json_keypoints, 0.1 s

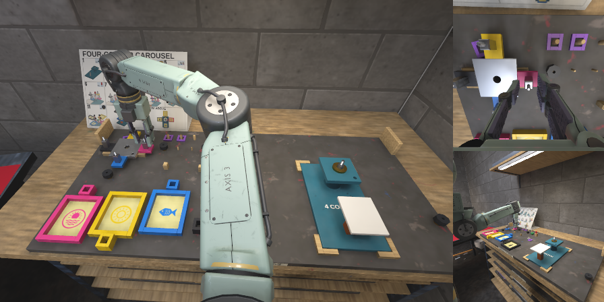R 789 321 81, 0 0 -100, 2 -100 0, 33. Base. Camera 239 6 553, 73 5 -68, 7 -100 0
{"arm": {"points": [789.1, 321.4, 200.9, 788.3, 347.6, 80.8, 789.2, 294.3, 81.0]}, "base": [0.0, 0.0, 0.000]}

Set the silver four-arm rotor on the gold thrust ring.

{"arm": {"points": [789.3, 320.7, 183.5, 788.6, 347.1, 63.5, 789.4, 293.8, 63.6]}}
